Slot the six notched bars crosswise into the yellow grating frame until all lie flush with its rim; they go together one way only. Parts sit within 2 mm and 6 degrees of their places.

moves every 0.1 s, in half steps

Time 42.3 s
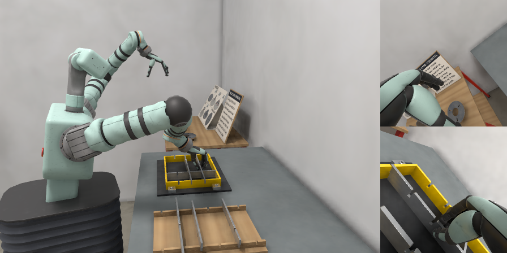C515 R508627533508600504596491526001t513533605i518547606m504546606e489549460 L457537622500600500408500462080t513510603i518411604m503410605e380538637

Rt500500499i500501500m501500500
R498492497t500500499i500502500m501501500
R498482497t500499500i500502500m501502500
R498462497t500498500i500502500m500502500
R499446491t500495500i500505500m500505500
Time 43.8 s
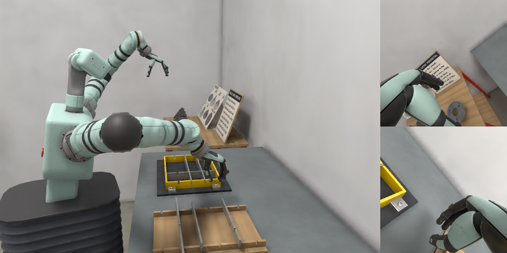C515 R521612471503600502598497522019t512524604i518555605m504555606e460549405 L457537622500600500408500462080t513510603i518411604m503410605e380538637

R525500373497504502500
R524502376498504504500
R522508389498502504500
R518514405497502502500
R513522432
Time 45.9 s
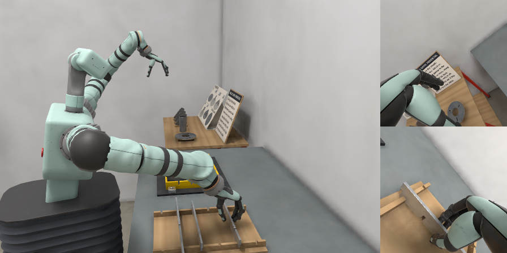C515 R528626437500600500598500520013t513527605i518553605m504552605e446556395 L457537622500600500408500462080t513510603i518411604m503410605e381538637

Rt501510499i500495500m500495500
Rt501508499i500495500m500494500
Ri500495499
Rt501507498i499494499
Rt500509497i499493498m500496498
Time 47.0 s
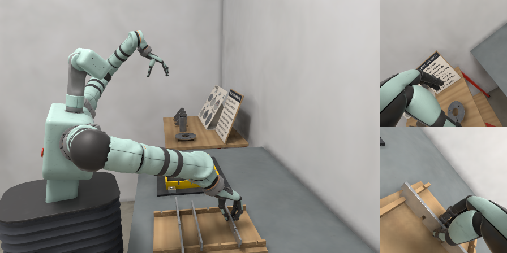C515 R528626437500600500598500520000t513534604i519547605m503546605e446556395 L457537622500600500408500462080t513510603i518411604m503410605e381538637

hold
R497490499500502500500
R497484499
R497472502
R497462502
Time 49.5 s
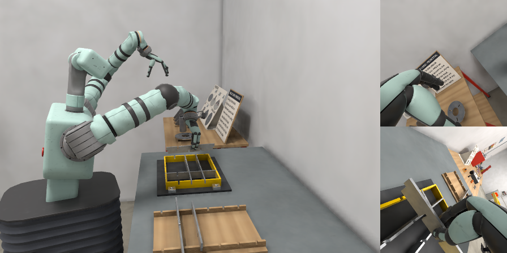C515 R501608544485598492527496404000t513534604i519547605m504547605e477545499 L457537622500600500408500462080t513510603i518411604m503410605e380538637

R482520567497522499500
R488522542502510499500
R496520516
R500512500
R500504496500500500500
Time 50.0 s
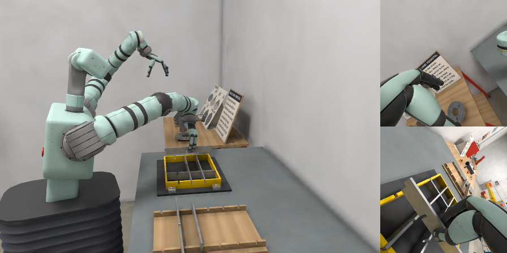C515 R499613553484598492520495402000t513534604i519547605m504546605e470554514 L457537622500600500408500462080t513510603i518411604m503410605e380538637

hold
hold
R497496495
hold
hold
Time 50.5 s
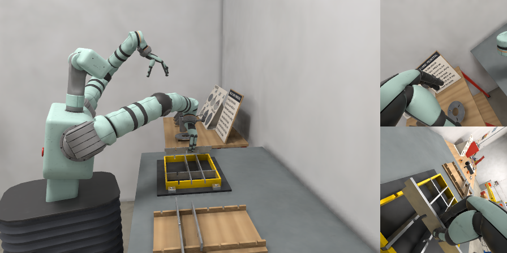C515 R499613553484598492519495402000t513534604i519547605m504546605e470555514 L457537622500600500408500462080t513510603i518411604m503410605e380538637

R499500494
R498506492
R496508493
R496506493499500498500
R496506493
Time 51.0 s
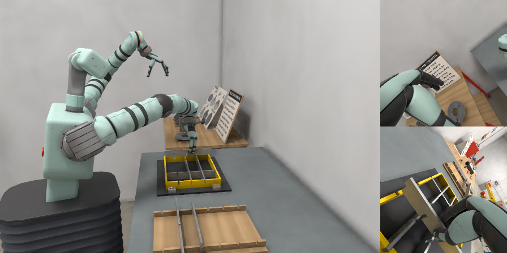C515 R498616552485598491519494402000t513534604i519547605m504546605e470556513 L457537622500600500408500462080t513510603i518411604m503410605e380538637

R496506493
R496506493498500501500
R498506492
R496506493
R497506495
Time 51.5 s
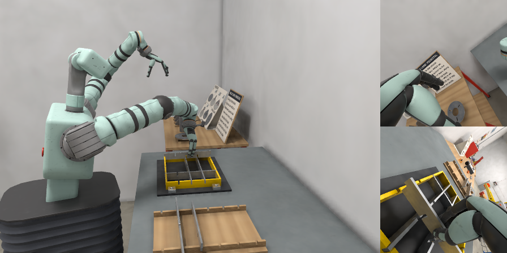C515 R498619552485598490519494402000t513534604i519547605m504546605e471557513 L457537622500600500408500462080t513510603i518411604m503410605e380538637

R497506495
R497506495
R498506497
R498506497
R497506495
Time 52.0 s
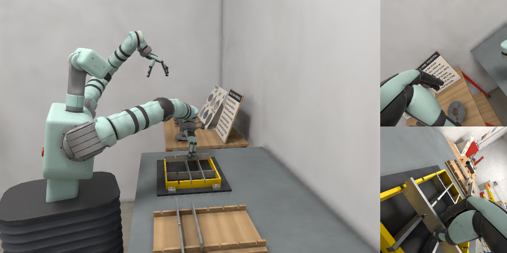C515 R498622552485598490519494402000t513534604i519547605m504546605e472559513 L457537622500600500408500462080t513510603i518411604m503410605e380538637

R497506495
R500504496
R498504497
R498506497
R498506497
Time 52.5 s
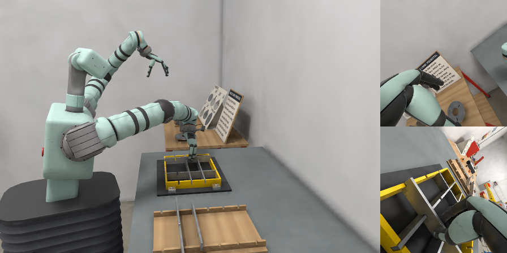C515 R498625552485598490519494402000t513534604i519547605m504546605e472561514 L457537622500600500408500462080t513510603i518411604m503410605e380538637

R497506495
R497506495
R500504496
R500504496
R497506495
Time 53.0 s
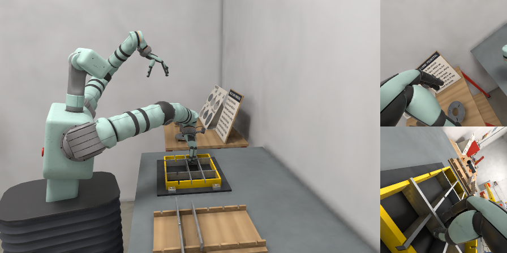C515 R498627552485598490519494402000t513534604i519547605m504546605e472563514 L457537622500600500408500462080t513510603i518411604m503410605e380538637

R497504495
R498500497
hold
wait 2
R497498495t499501499i499494498m500499500
Rt500501500i500499500m500499500
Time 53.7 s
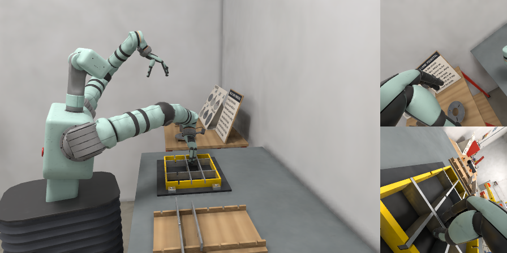C515 R498628552485598490519494402000t513534604i519547605m504546605e472564514 L457537622500600500408500462080t513510603i518411604m503410605e380538637

R498490497t500499500i500501500m500501500
R498480497i500502500m500502500
R497462495t500499500i500502500m500502500
R497448488500502500500t500498500i500503500m500503500e503472486
R494442455499512498500t500492500i500507500m500507500
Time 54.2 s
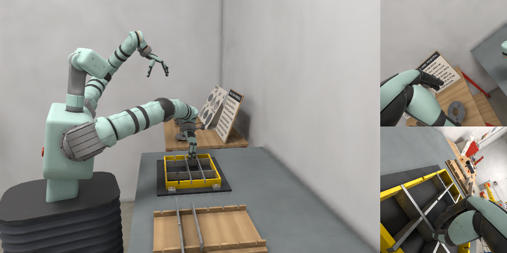C515 R498621551485598491519494402005t513531605i519550606m504549606e473559512 L457537622500600500408500462080t513510603i518411604m503410605e380538637

R494444420497524499500i499505500
R494460392497536499500
R492478374496546498500e547466388
R491490368493550497500e542484379
R489496369493552497500
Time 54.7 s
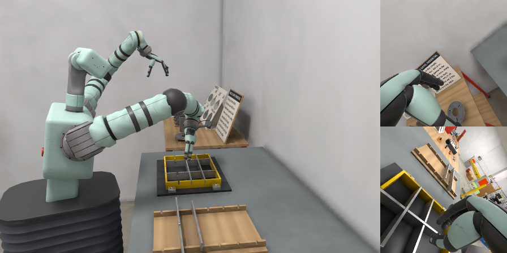C515 R496612522486599494484492402018t513524605i518555606m504555606e485547483 L457537622500600500408500462080t513510603i518411604m503410605e380538637

R489500369495552499500
R491498368496550498500
R489498369495550496500
R489498369495550496500
R489498369497550495500
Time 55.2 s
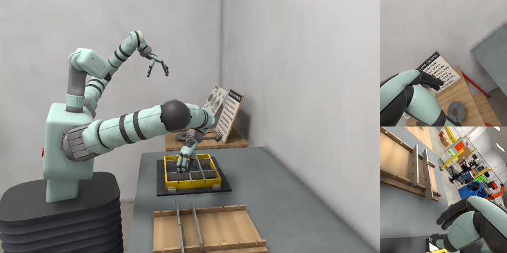C515 R494612487488599498440491421018t513524605i518555606m504555606e487550443 L457537622500600500408500462080t513510603i518411604m503410605e380538637

R488500370496550493500
R489500372496552493500
R490500371496550493500
R490502371496550493500
R488504374498548492500
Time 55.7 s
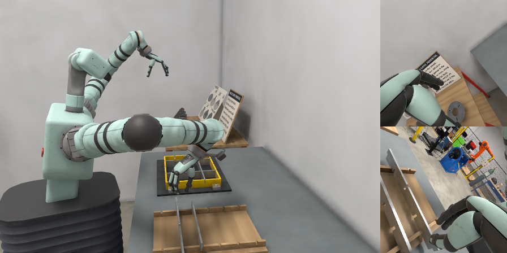C515 R492612451496600500409496458018t513524605i518555606m504555606e468552411 L457537622500600500408500462080t513510603i518411604m503410605e380538637

R490510390498540492500
R492518409499530494500
R493524437498518497500
R496526463497508499500
R499520482
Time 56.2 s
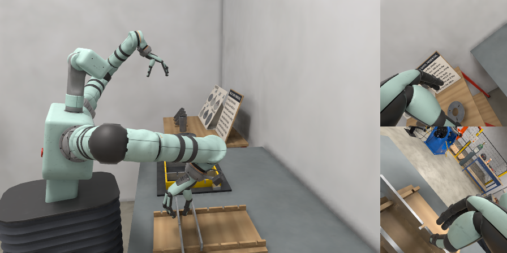C515 R491618429500600500402500481018t513524605i518555606m504555606e455554400 L457537622500600500408500462080t513510603i518411604m503410605e380538637

R497512495
hold
hold
hold
hold
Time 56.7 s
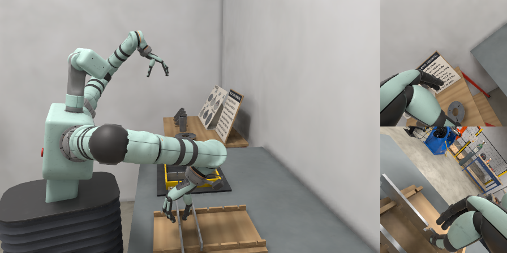C515 R491620429500600500402500481018t513524605i518555606m504555606e455554400 L457537622500600500408500462080t513510603i518411604m503410605e380538637

R500508504
R501520506
R500522504
R497520502
R496510500
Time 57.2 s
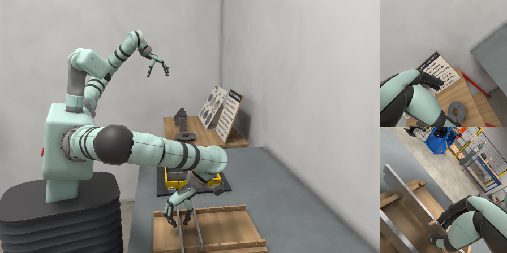C515 R491625430500600500402500481018t513524605i518555606m504555606e457555401 L457537622500600500408500462080t513510603i518411604m503410605e380538637

R497502499
hold
hold
Rt500506500i500495500m500495500
Rt500509499
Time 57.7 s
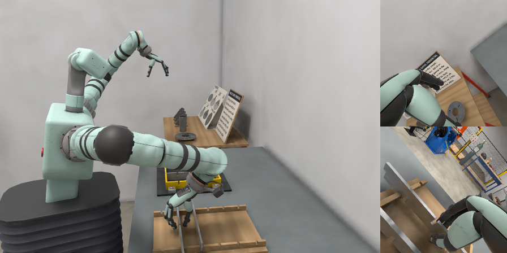C515 R491626430500600500402500481014t513526605i518553606m504553606e457555401 L457537622500600500408500462080t513510603i518411604m503410605e380538637

Rt500510499i500495500m499495500
Rt501508499i500494499m500494499
Ri500493498
Rt501505499i500493498
Rt500507498i499493498m500496499
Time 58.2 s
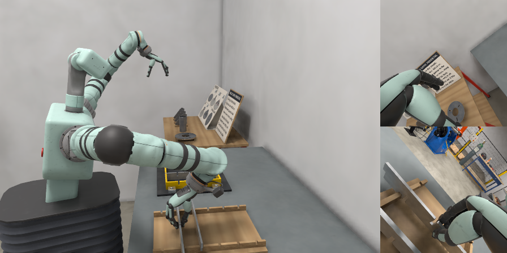C515 R491626430500600500402500481001t514533604i518547605m504547605e457555401 L457537622500600500408500462080t513510603i518411604m503410605e380538637

Rt500510497m500495499
Rt500513496i499493498m499494499
Rt501515494i499492497m499493498
Rt501516493i500490496
hold
R498496501
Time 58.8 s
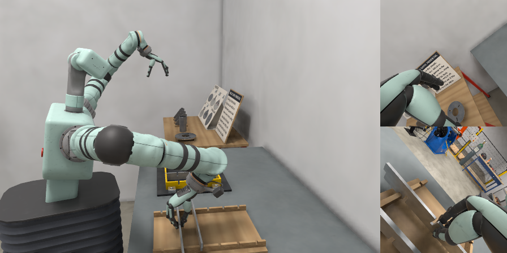C515 R491626430500600500402500481000t513534604i518547606m501546606e457555401 L457537622500600500408500462080t513510603i518411604m503410605e380538637

R498490501
R498484501t499504498m502500498
R497472499t499506498m502501499
R497460502t499508496
R497448511t500512495i499493497m502499498
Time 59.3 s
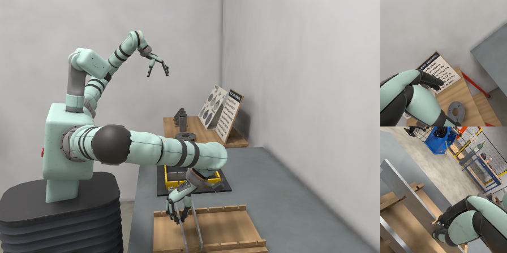C515 R491621430500600500402500481001t513532604i519546605m503547606e456555400 L457537622500600500408500462080t513510603i518411604m503410605e380538637

R497440525500498500500t501515494i499494498m501498499
R492442553500480500500t501516494m501496499
R490454576500460500500
R492470580499446498500t499502500m499496499
R492482572499436498500t500503500i499494498m499493498
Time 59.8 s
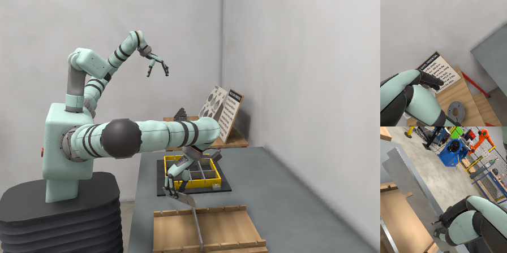C515 R490609445501600500410501456001t512535604i519547606m504549606e462552405 L457537622500600500408500462080t513510603i518411604m503410605e380538637

R492488568500432500500t501505499
R493492567502434499500t502510497
R492494565502434499500t503514495m500495498
R491496566499434498500t503515494
R492496568499434498500
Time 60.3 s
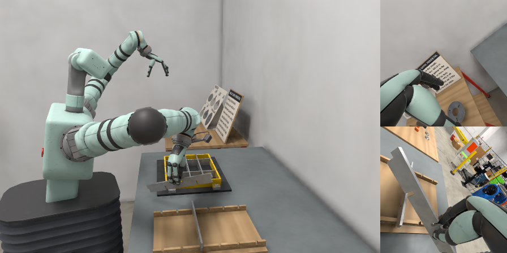C515 R488608464502600500456501410000t512533605i519546606m503547606e474549419 L457537622500600500408500462080t513510603i518411604m503410605e380538637

R492494568500434500500
R493494567499434498500
R492496565501434497500
R492496565502432499500
R492494565499432498500
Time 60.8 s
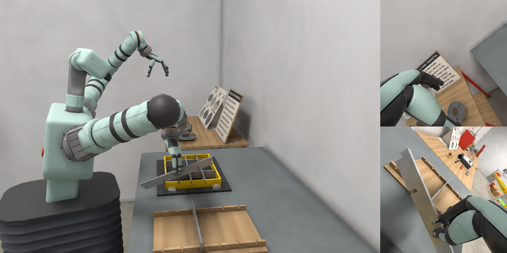C515 R487608483503600500520500402000t513535604i519548606m503547607e482543437 L457537622500600500408500462080t513510603i518411604m503410605e380538637

R492494565499434498500
R492496565499434498500
R492496565499434498500
R492496565499434498500
R495496566499434498500
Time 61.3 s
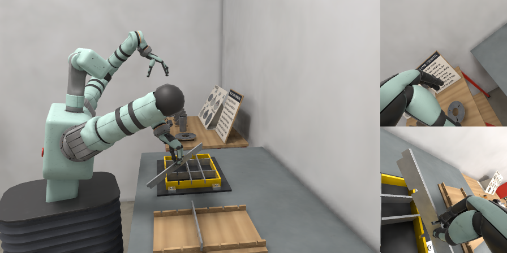C515 R485608502505600500575496434000t513535604i519548606m503547607e484539451 L457537622500600500408500462080t513510603i518411604m503410605e380538637

R494496564499434498500
R494496564499432498500
R494498564499432498500
R492504565499434498500
R494508564499438498500
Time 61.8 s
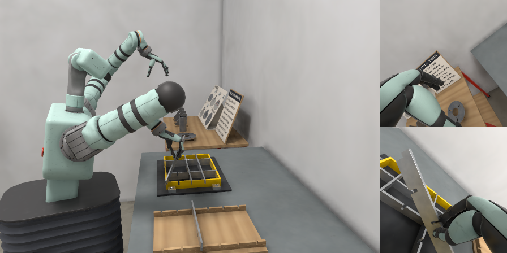C515 R484609521506600500600494494000t513535604i519548606m503547607e484539459 L457537622500600500408500462080t513510603i518411604m503410605e380538637

R496514556500452500500
R496520544503470501500
R499518526503486501500
R500512507
R499504498
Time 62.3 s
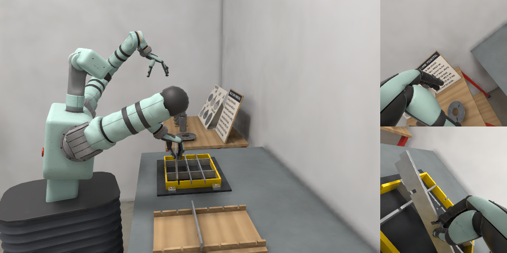C515 R483614532506600501598494520000t513535604i519548606m503547607e486543464 L457537622500600500408500462080t513510603i518411604m503410605e380538637

hold
hold
hold
hold
R501496495
hold
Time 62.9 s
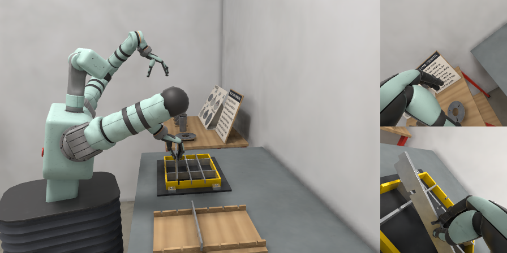C515 R483615531506600501598494519000t513535604i519548606m503547607e487543463 L457537622500600500408500462080t513510603i518411604m503410605e380538637

hold
hold
R496498498499500498500
R496498498496500498500
R497498499493498497500
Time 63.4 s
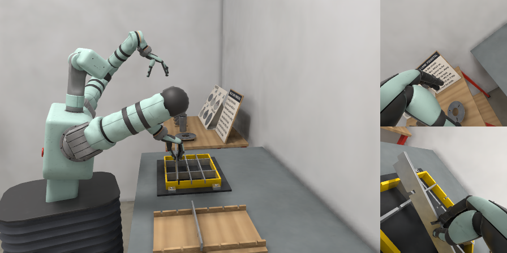C515 R483615531507600500598493520000t513535604i519548606m503547607e486543464 L457537622500600500408500462080t513510603i518411604m503410605e380538637

R497498499491498493500
R497498499489498493500
R497498499487498494500
R497498499486498492500
R496498498486498492500
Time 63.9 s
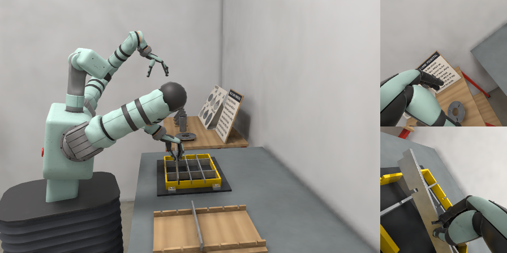C515 R483616531513598489597490523000t513535604i519548606m503547607e484540472 L457537622500600500408500462080t513510603i518411604m503410605e380538637

R496498498486498492500
R496500498486498492500
R496500498487500494500
R496500498490500494500
R498500497492498495500
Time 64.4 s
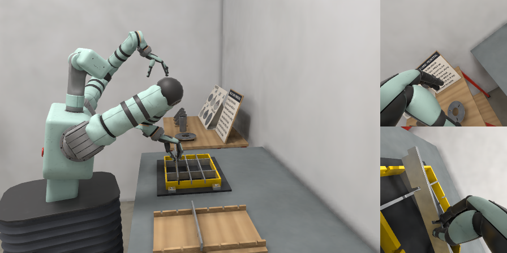C515 R483617531520595477596486525000t514535604i519548606m503547607e482537480 L457537622500600500408500462080t513510603i518411604m503410605e380538637

R499498498496498498500
hold
hold
hold
R498498497497500499500
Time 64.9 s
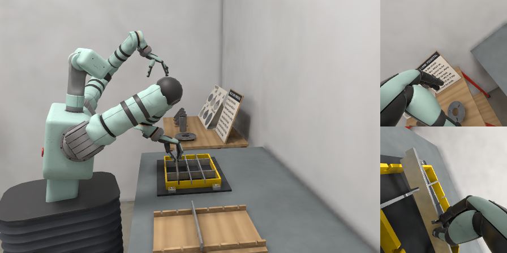C515 R483617531521595475595486526000t514535604i519548606m503547607e481537481 L457537622500600500408500462080t513510603i518411604m503410605e380538637

R499498498495500499500
R497498499492498498500
R497500499492498498500
R497500499495498499500
R499500498495498499500
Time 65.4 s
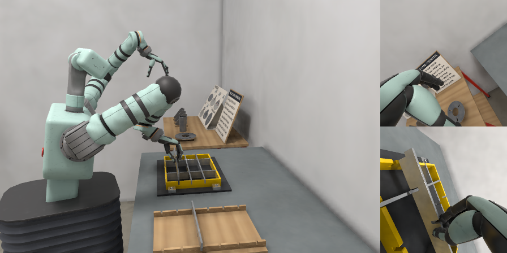C515 R483618531523592469595486529000t514535604i519548606m503547607e480537484 L457537622500600500408500462080t513510603i518411604m503410605e380538637

R498502497497500499500
R498504497
R499506498
R499506498e507516503
R498506497
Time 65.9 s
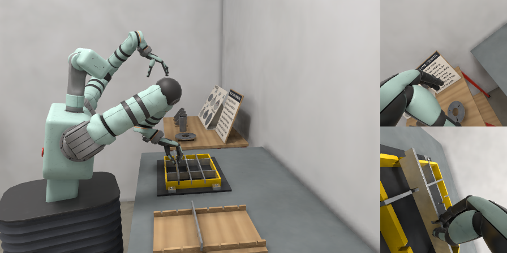C515 R483620531523592468595487529000t514535604i519548606m503547607e481539486 L457537622500600500408500462080t513510603i518411604m503410605e380538637

R498506497
R499506498
R499504498
R496504498
R496506498e496500509
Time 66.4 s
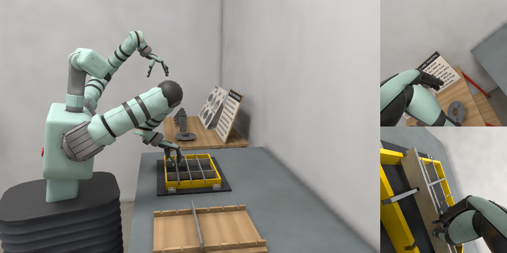C515 R483623531523592468595487529000t514535604i519548606m503547607e481541487 L457537622500600500408500462080t513510603i518411604m503410605e380538637

R499506498e494498510
R499504498e495496508
R499504498
R498506497
R499506498
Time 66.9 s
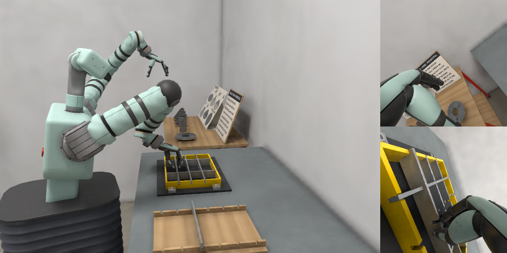C515 R483626531523592468595486529000t514535604i519548606m503547607e480540489 L457537622500600500408500462080t513510603i518411604m503410605e380538637

R499504498
hold
R498498497
hold
hold
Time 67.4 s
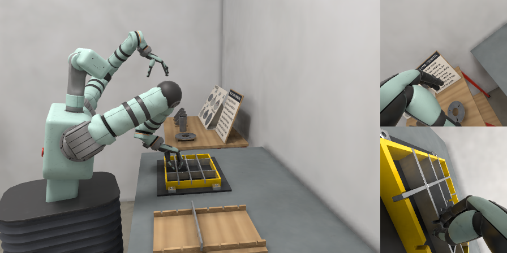C515 R483627531523592468595486529000t514535604i519548606m503547607e480541490 L457537622500600500408500462080t513510603i518411604m503410605e380538637

Rt499501499i499495498m500496498
Rt500501500i500498500m500499500
R498490497t501500500i500501500m500501500
R498478497t501500500i500502500m500502500
R499460494t500499500i500502500m500502500
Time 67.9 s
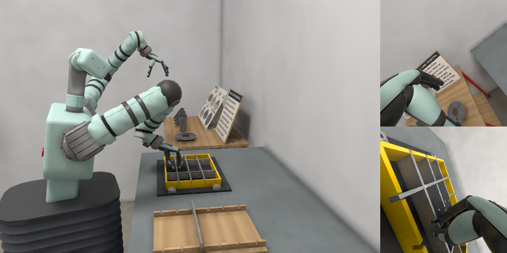C515 R483625531523592468595487529003t514533604i519550606m503548607e480540489 L457537622500600500408500462080t513510603i518411604m503410605e380538637

R500446488500506500500t499498500i500503500m500503500
R508446463496526498500t499494500i500505500m500506500
R515456435495548496500t499492500i499505499m500507499
R517470427494562494500i499503499m500505499
R517482427493568492500m500502499e503500489
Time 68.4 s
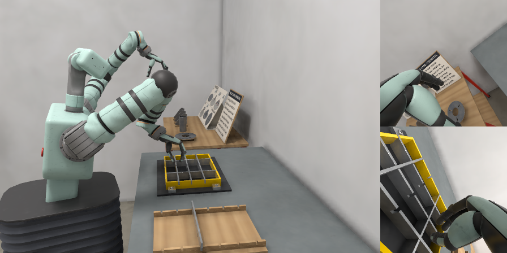C515 R485613519514591460599484498016t513526604i518555606m503555606e478531482 L457537622500600500408500462080t513510603i518411604m503410605e380538637

R517490427493570492500
R519494426493570492500t500499500
R516494425494570490500
R515496424495572487500
R517498423495570487500
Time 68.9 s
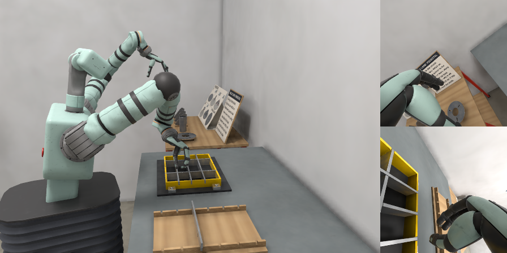C515 R489612499491589454575475438018t513524604i518555605m503555605e480533475 L457537622500600500408500462080t513510603i518411604m503410605e380538637

R518500424496570486500e519520454
R517498423498570485500
R517498423498568485500
R515498424497568483500
R514498422497568483500
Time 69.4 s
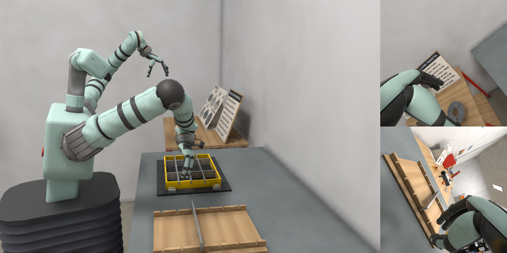C515 R494612478476590465516468407018t513524604i518555605m503555605e483537459 L457537622500600500408500462080t513510603i518411604m503410605e380538637

R514498422499566482500
R515498424500566481500
R513496425502566480500
R512496423501566478500e481524414
R510498424501566478500e477530414
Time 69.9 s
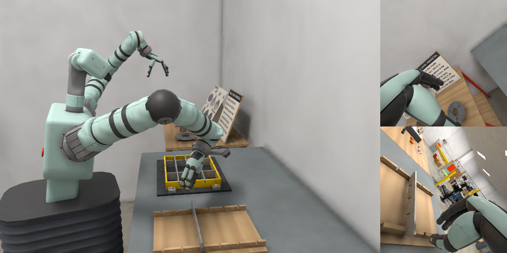C515 R498612458475595483450472418018t513524604i518555605m503555605e480542435 L457537622500600500408500462080t513510603i518411604m503410605e380538637

R510498424503564477500
R512500426505564476500
R510504427503564475500
R510508427503560475500
R509514429503556477500
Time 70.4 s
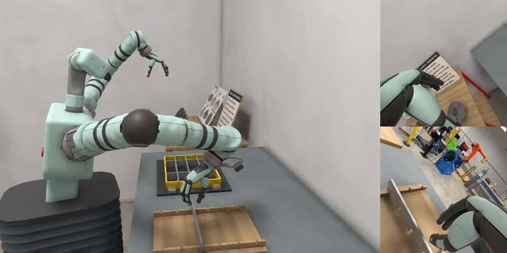C515 R502613437492600498407492463018t513524604i518555605m503555605e468550412 L457537622500600500408500462080t513510603i518411604m503410605e380538637

R506520443502538485500
R505526462502520492500
R503520482
R500512496
R498504501499500498500
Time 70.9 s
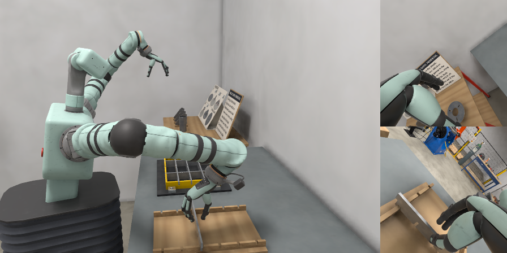C515 R504620428499600500402499483018t513524604i518555605m503555605e464553407 L457537622500600500408500462080t513510603i518411604m503410605e380538637

hold
R496496500
hold
hold
hold
R497496502
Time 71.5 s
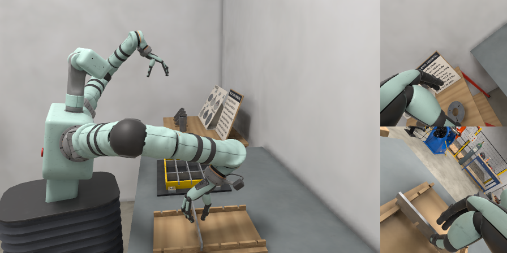C515 R504620428500600500402500483018t513524604i518555605m503555605e464553407 L457537622500600500408500462080t513510603i518411604m503410605e380538637

hold
R497496502
hold
hold
hold
R497510502
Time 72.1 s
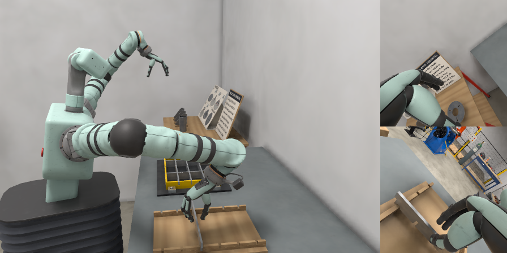C515 R504620429500600500402500483018t513524604i518555605m503555605e464553407 L457537622500600500408500462080t513510603i518411604m503410605e380538637

R498522504502498499500
R499526503
R498522501
R497512499
hold
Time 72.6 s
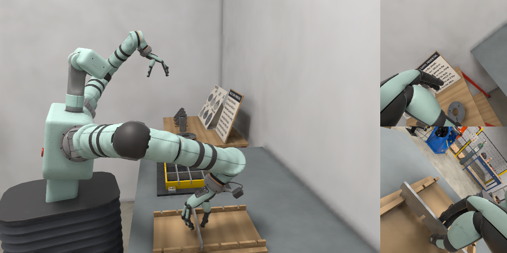C515 R504626429500600500402500482018t513524604i518555605m503555605e466555408 L457537622500600500408500462080t513510603i518411604m503410605e380538637

hold
hold
Rt500509500i500495500m500495501
hold
Rt501510499i500495500m500495500
Ri500495500m500494499
